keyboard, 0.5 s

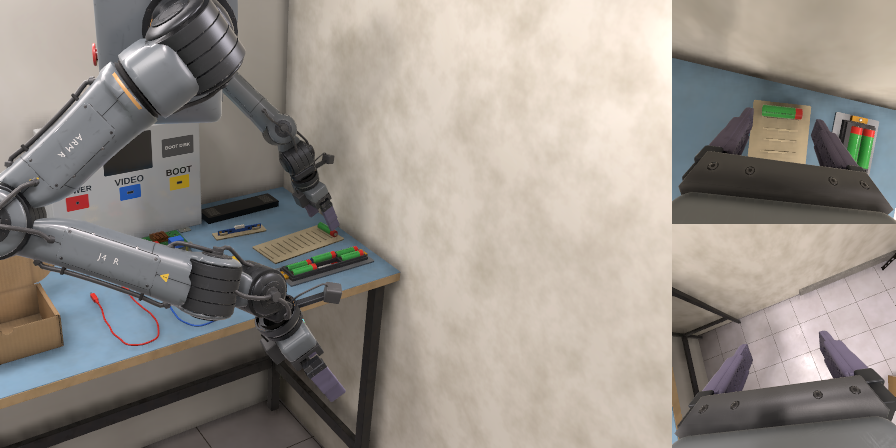R 20 766 993, 48 84 23, 39 3 -92, 94. L 17 914 1823, 35 90 26, 60 -1 -80, 82. Base. Camera 969, 3 45 89, 100 -6 0

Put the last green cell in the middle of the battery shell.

L> d9 f26 w8 q4 x24
